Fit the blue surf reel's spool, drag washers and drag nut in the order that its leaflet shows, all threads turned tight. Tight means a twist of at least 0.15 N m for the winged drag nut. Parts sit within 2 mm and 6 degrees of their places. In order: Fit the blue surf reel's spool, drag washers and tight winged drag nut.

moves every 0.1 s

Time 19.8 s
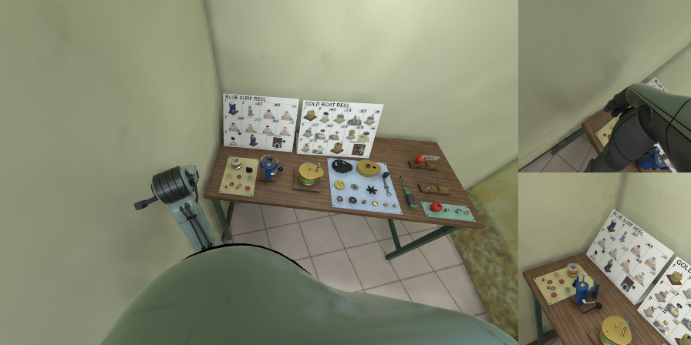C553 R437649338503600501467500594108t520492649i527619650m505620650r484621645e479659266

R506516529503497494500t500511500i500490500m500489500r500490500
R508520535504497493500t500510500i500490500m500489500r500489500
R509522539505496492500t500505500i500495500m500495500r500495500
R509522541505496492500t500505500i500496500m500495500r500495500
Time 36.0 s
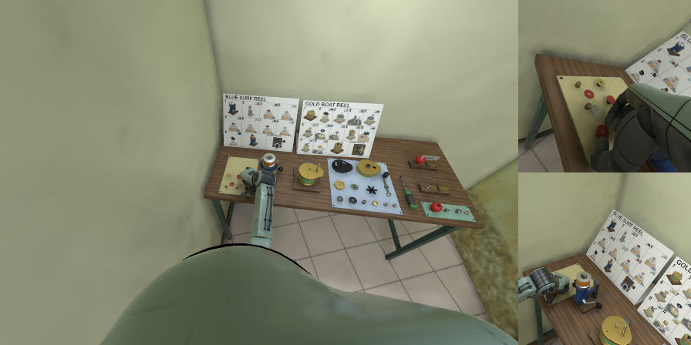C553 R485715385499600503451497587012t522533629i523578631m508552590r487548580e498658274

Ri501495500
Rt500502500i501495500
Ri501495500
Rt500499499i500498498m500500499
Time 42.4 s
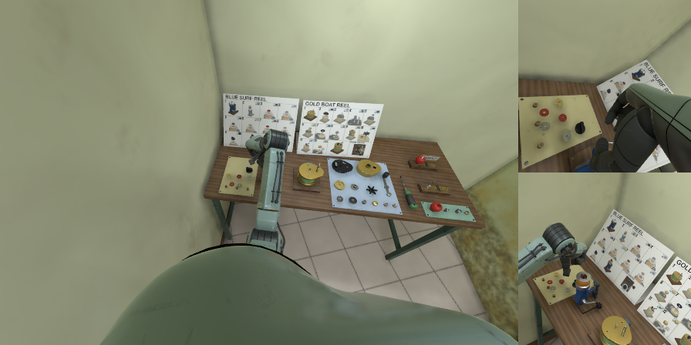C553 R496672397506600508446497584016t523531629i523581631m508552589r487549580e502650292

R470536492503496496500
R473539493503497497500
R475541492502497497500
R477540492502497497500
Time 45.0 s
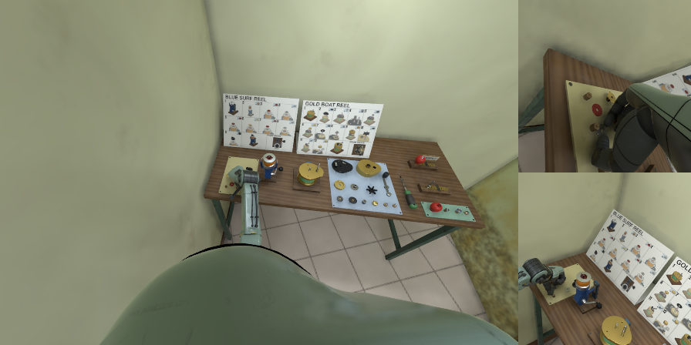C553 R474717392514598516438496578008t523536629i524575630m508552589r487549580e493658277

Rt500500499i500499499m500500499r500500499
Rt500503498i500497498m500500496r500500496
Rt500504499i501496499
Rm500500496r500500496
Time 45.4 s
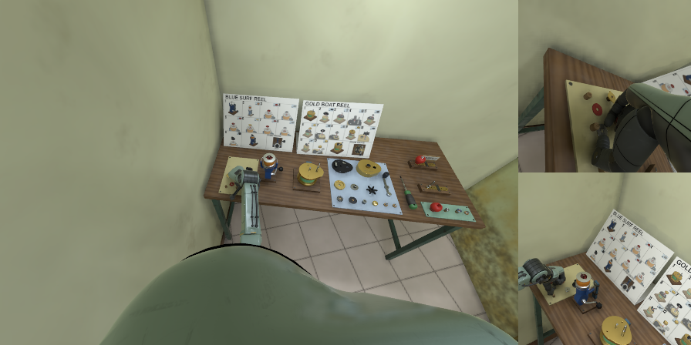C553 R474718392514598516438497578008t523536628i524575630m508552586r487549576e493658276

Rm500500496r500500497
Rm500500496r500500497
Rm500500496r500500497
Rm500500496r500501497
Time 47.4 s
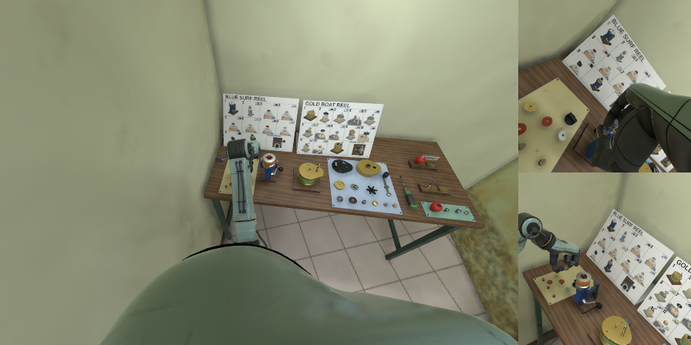C553 R491676395520598502507496600009t522536629i524574631m508554576r487552568e490654286

R516480505499517499500
R516484504499517499500
R516489504499518500500
R516493504500518500500
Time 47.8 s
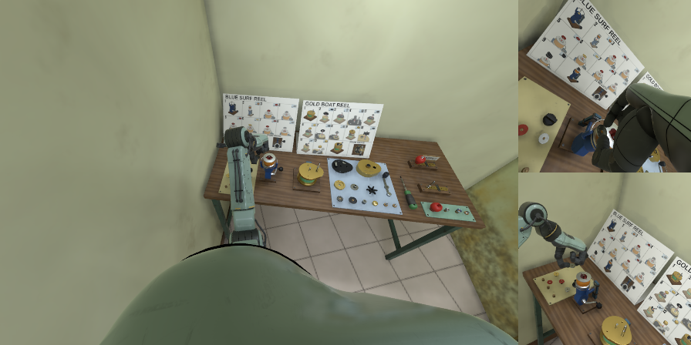C553 R499667397520598495537497593009t522536629i524574631m508554576r487552568e489650293

R518497505500517499500
R523501506499515499500
R522504505499512499500
R515507503500509500500
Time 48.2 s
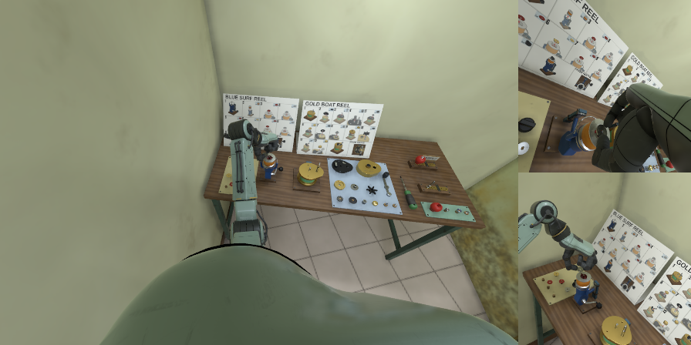C553 R508667399518598490558497582009t522536629i524574631m508554576r487552568e490646299

R508507501501506500500
hold
R500500500500500499500
R500500500
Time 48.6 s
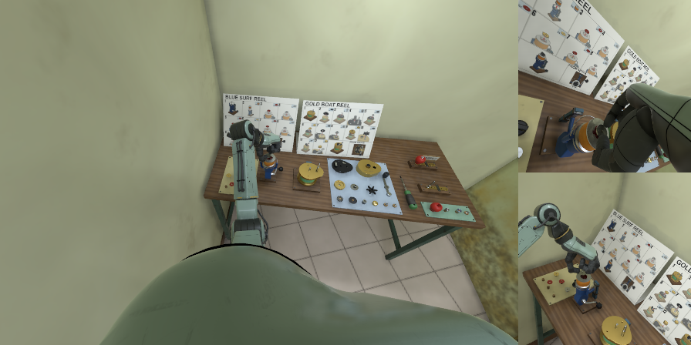C553 R510669399518598490562497578009t522536629i524574631m508554576r487552568e491646299

hold
R502501500
R504503500500502500500
R505505500
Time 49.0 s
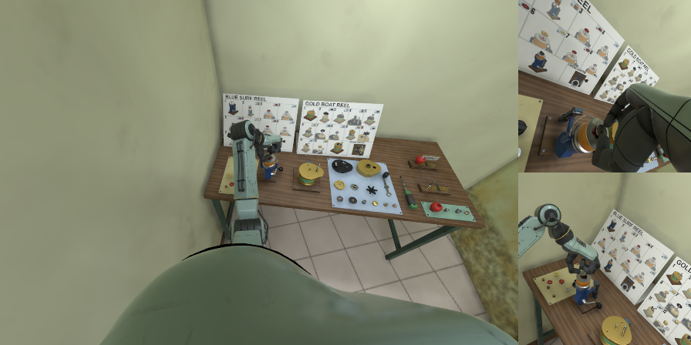C553 R511670399518598490563497578009t522536629i524574631m508554576r487552568e491646299

R504504501t501504499i501495497
R503504501500499500500
R501504500500497500500
R500504500500496500500
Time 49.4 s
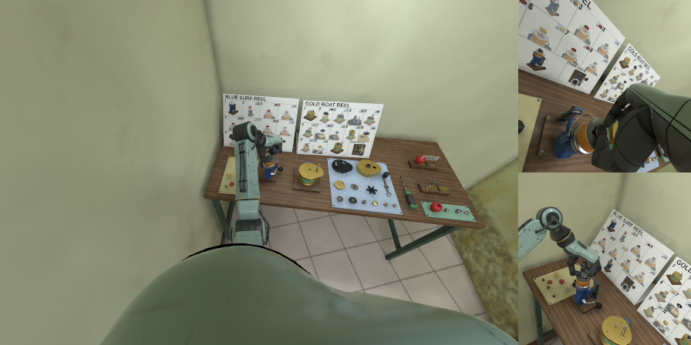C553 R512672399518598490562497579009t523536629i524573630m508554576r487552568e492646299

R500502500
hold
hold
Rt500502499i500498499
Rt500500499i500499500
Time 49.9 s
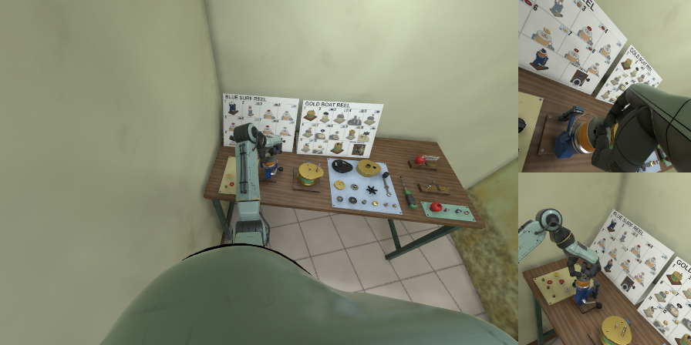C553 R512672399519598490560497580009t523536629i524573630m508554576r487552568e492647298

R500499500t500499500i500501500
hold
Rt500498501i500502500
Rt500496500i499506500m500499506r500498505
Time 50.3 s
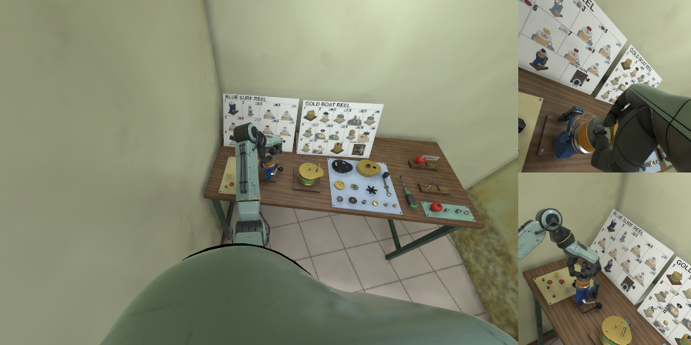C553 R512672399519598490560497580011t523534629i524574630m508554576r487552568e492647298

Ri499506500m500498509r500499506
Ri499505500m500498509r500499506
Rt500500499m500500507r500499506
Rm500500505r500498505
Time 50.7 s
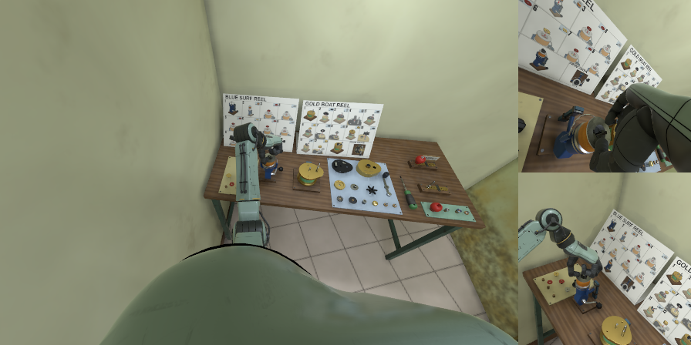C553 R512672399518598490560497580016t523531629i523581630m508552586r487550575e492647298

Rr500498505
R500499500
hold
hold
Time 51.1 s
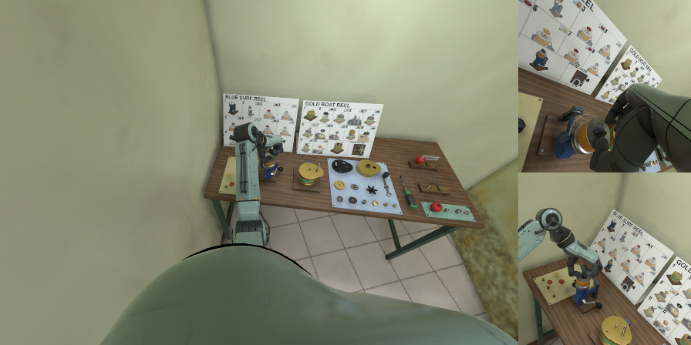C553 R512672399518598490560497580016t523531628i523581630m508552589r487548580e492647298

hold
R496492500
R490485500501498501500
R480486501501496502500
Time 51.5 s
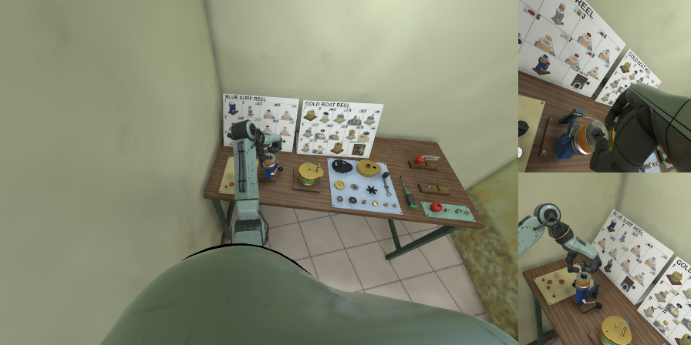C553 R509668400518598492559497581016t523531628i523581630m508552589r487548580e491646299

R470494501501494503500
R465506502502491505500
R464519502503488506500
R467529502503489506500
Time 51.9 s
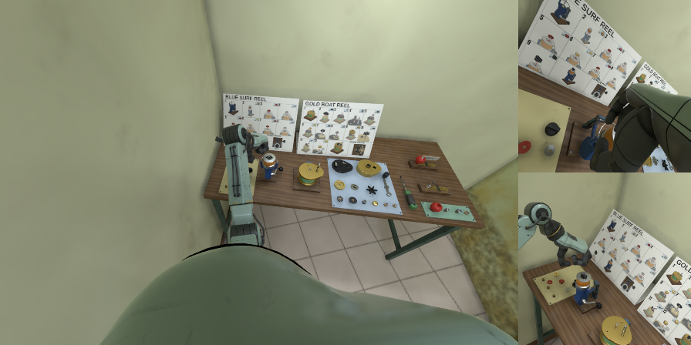C553 R494672401512599497546497589016t523531628i523581630m508552589r487548580e488648296

R469534502502491506500
R472537502502493505500
R473540501502493504500
R475540501502494504500
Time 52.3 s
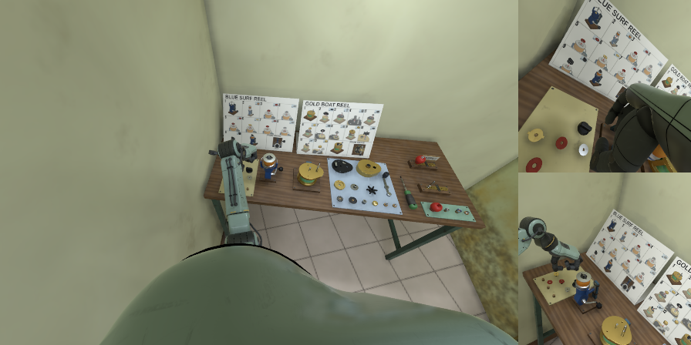C553 R482687402506600499537498593016t523531628i523581630m508552589r487548580e486651290

R478537501502494504500
R482532501502494503500
R486526501502495503500
R492515500
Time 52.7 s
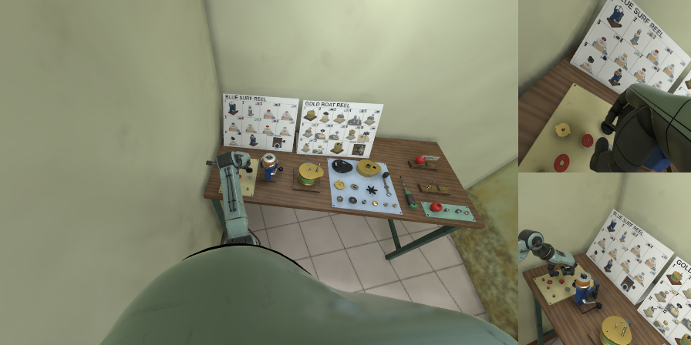C553 R473702402501600502529498596016t523531628i523581630m508552589r487548580e486652287

hold
hold
hold
hold
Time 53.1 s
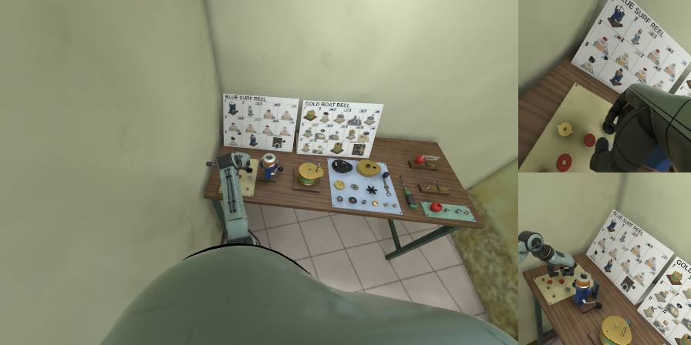C553 R473702402501600502529498596016t523531628i523581630m508552589r487548580e486653287

R500513500
R500525501
R500526501
R500521501501500500500
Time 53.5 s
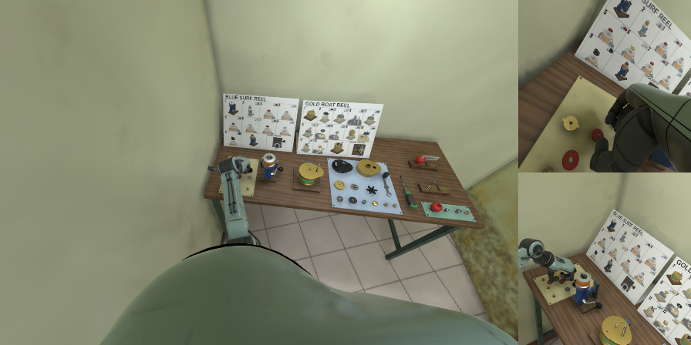C553 R473710402501600502529498596016t523531628i523581630m508552589r487548580e486653287

R500516500
R500509499
R500504500
hold
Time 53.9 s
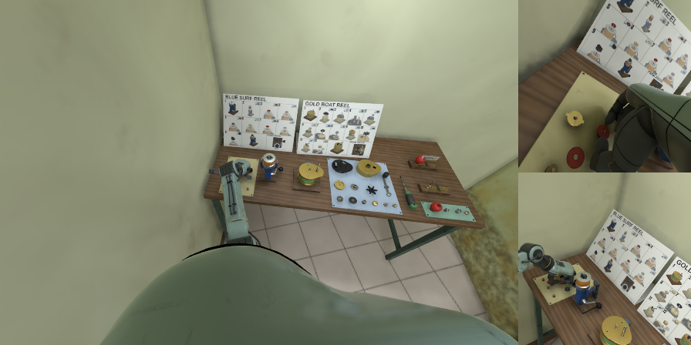C553 R473715402501600503529497596016t523531628i523581630m508552589r487548580e486653287

R500500500
hold
Rt499501500i500498500
Rt500505500i501495500
hold
Ri501495500
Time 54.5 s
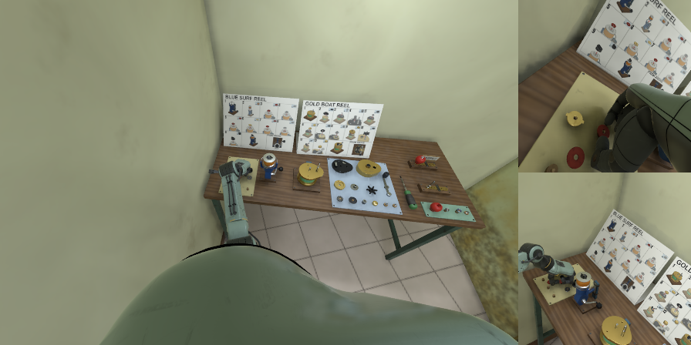C553 R473715402501600503529497596010t523535628i524577630m508552589r487548580e486653287

Ri500495500
Rt500497500i500499500
Rt500500499i500498498m500500499r500500499
Rt500501499m500500496r500500496
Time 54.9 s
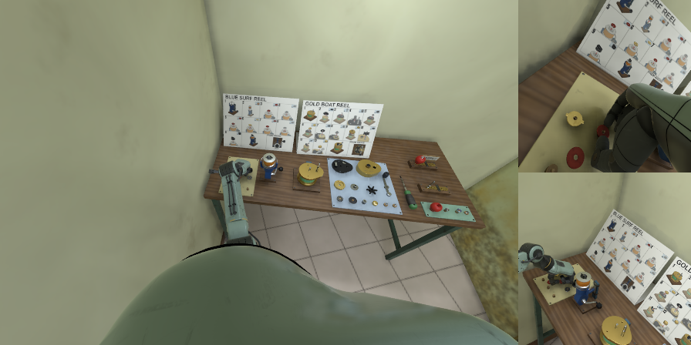C553 R473715402501600503529497596010t523534628i524575630m508552589r487548580e486653287

R500500500t500504499i501496499
Rm500500496r500500496
Rm500500496r500500497
Rm500500496r500500497
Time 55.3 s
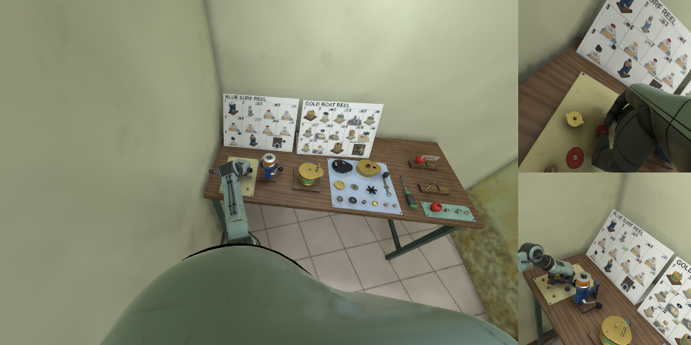C553 R473715403501600503529497596008t523536628i524574630m508552584r487548575e486653287

Rm500500496r500501497
R500500500m500501497
R501494500
R502486500r500501498
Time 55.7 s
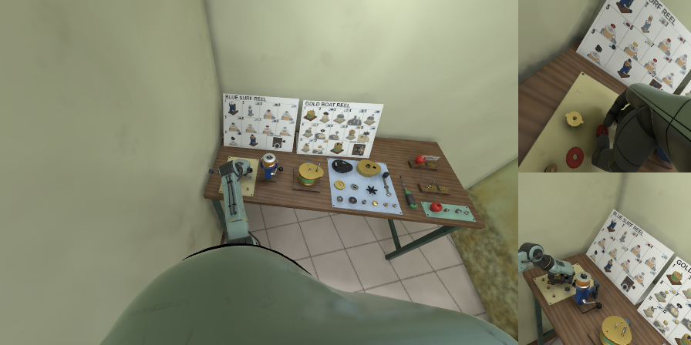C553 R473715402501600503529497596008t523536628i524574631m508553580r487549572e486653286

R505477500
R509471499
R513464499
R517459499
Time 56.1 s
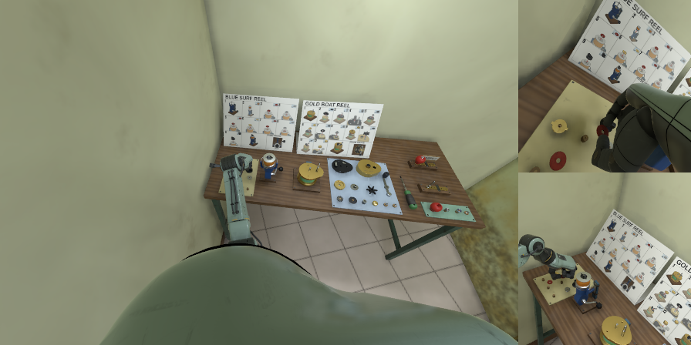C553 R476704402501600503529497596008t523536628i524574631m508553579r487550570e487653286

R520457499
R522456499
R524456499
R525457498
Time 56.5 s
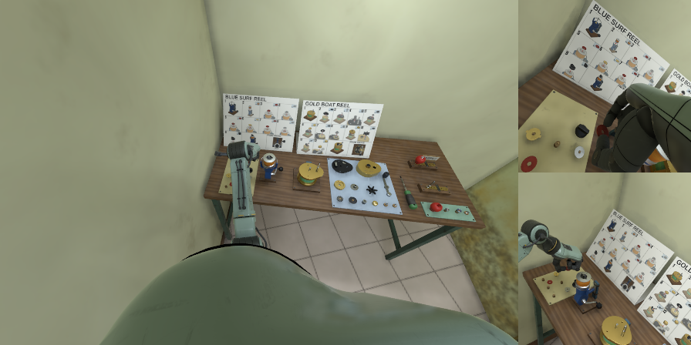C553 R487682401501600503529497596008t523536628i524574631m508553579r487550570e490653288

R529461498
R533466498
R536477498
R537491497
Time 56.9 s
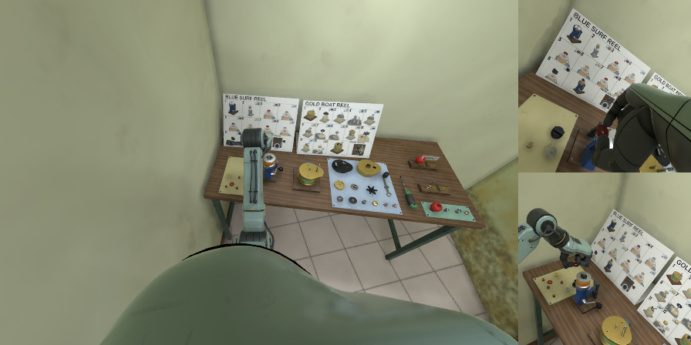C553 R501668400501600503529497596008t523536628i524574631m508553579r487550570e496651292

R530503497
R521508498
R510507499
hold
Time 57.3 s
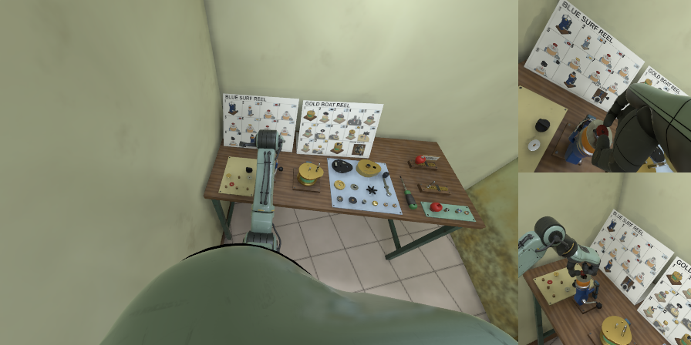C553 R510670399501600503529497596008t523536628i524574631m508553579r487550570e499651291

R500500500
hold
hold
R502502501
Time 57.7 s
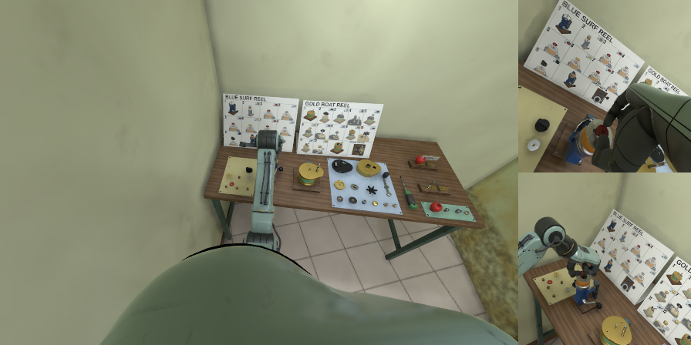C553 R511670399501600503529497596008t523536628i524574631m508553579r487550570e499651291

R503504502
R503504502
R503504502
R501504501
